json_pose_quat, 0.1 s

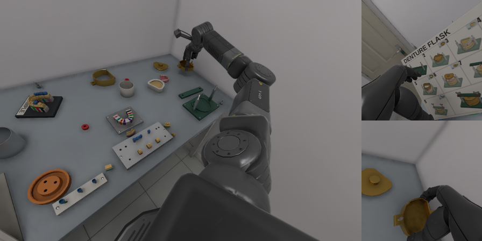R 442 -770 828, 1 0 -100, 55 -84 0, 84, tips 15 -2 125, 24 97 125, 6 97 125, -9 41 57, -21 40 52. L 398 362 970, 34 0 -94, -94 0 -34, 96, tips 15 12 123, 21 -106 124, 4 -106 125, -13 -107 122, -28 -104 102. Base. Head -60 43. Camera 153 -73 1201, 19 -63 -75, -84 -50 21
{"right": {"position": [0.442, -0.770, 0.828], "rotation": [0.000, 0.959, 0.285, 0.003], "gripper": 0.084, "thumb": [0.015, -0.002, 0.125], "index": [0.024, 0.097, 0.125], "middle": [0.006, 0.097, 0.125], "ring": [-0.009, 0.041, 0.057], "little": [-0.021, 0.040, 0.052]}, "left": {"position": [0.398, 0.362, 0.970], "rotation": [0.124, -0.697, 0.695, -0.123], "gripper": 0.096, "thumb": [0.015, 0.012, 0.123], "index": [0.021, -0.106, 0.124], "middle": [0.004, -0.106, 0.125], "ring": [-0.013, -0.107, 0.122], "little": [-0.028, -0.104, 0.102]}, "base": [0.000, 0.000, 0.000], "head": [-1.043, 0.749]}

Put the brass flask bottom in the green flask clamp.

{"right": {"position": [0.442, -0.770, 0.831], "rotation": [0.000, 0.959, 0.284, 0.003], "gripper": 0.069, "thumb": [0.018, 0.045, 0.120], "index": [0.022, 0.072, 0.126], "middle": [0.006, 0.073, 0.123], "ring": [-0.010, 0.042, 0.056], "little": [-0.021, 0.041, 0.051]}, "left": {"position": [0.398, 0.361, 0.970]}}
